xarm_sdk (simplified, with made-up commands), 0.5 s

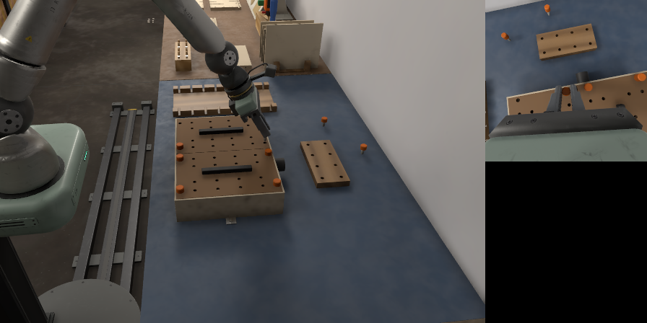R 597 114 870, 48 -7 -88, -13 -99 0, 16. Base. Camera 402 -780 1458, 12 79 -60, 99 -14 1
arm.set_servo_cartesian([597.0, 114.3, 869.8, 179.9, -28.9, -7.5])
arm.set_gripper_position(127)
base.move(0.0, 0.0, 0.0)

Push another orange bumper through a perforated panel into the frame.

arm.set_servo_cartesian([597.3, 114.9, 856.3, 179.9, -28.9, -7.5])
arm.set_gripper_position(0)
